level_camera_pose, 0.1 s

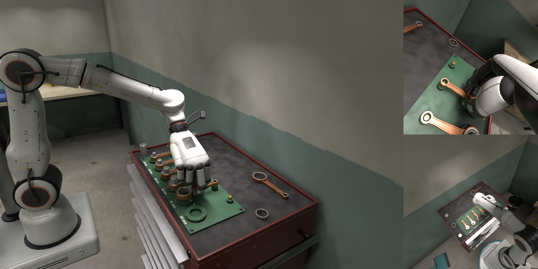R -24 512 703, -1 100 1, 48 2 -87, 11, tips 21 49 176, 33 81 178, 9 82 178, -15 61 80, -31 59 72. Base. Camera 562, -1 41 91, 100 1 0
R494628426499600501548502413011t500500500i500500500m500500500r500500500l500500500 B500500500

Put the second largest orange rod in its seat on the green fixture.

R494629426499600501548502413000t503535486i497482493m499482492r500500499l501499500
